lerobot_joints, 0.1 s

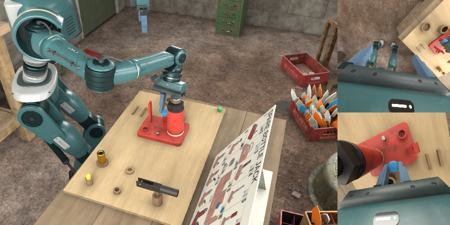R joints 83 55 -92 90 -99 100 -15, 455 -365 74, -20 -25 -95, -77 63 0, 26. L joints 120 4 -98 82 -60 89 -105, 413 -54 287, 0 0 -100, 0 -100 0, 110. Torso joints 402. Base. Camera 296 -1338 828, 14 78 -61, 99 -17 0
{"right_j1.pos": 83.3, "right_j2.pos": 54.6, "right_j3.pos": -92.3, "right_j4.pos": 89.9, "right_j5.pos": -98.7, "right_j6.pos": 100.3, "right_j7.pos": -15.1, "right_grip.pos": 23, "left_j1.pos": 119.9, "left_j2.pos": 4.2, "left_j3.pos": -98.0, "left_j4.pos": 82.0, "left_j5.pos": -59.8, "left_j6.pos": 89.2, "left_j7.pos": -104.6, "left_grip.pos": 100, "t1.pos": 401.6, "forward.pos": 0.0, "left.pos": 0.0, "turn_left.pos": 0.0}

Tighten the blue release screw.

{"right_j1.pos": 83.2, "right_j2.pos": 54.5, "right_j3.pos": -92.2, "right_j4.pos": 89.6, "right_j5.pos": -98.7, "right_j6.pos": 100.2, "right_j7.pos": -14.6, "right_grip.pos": 32, "left_j1.pos": 119.8, "left_j2.pos": 4.2, "left_j3.pos": -98.0, "left_j4.pos": 82.0, "left_j5.pos": -59.8, "left_j6.pos": 89.2, "left_j7.pos": -104.6, "left_grip.pos": 100, "t1.pos": 401.6, "forward.pos": 0.1, "left.pos": 0.1, "turn_left.pos": 0.0}
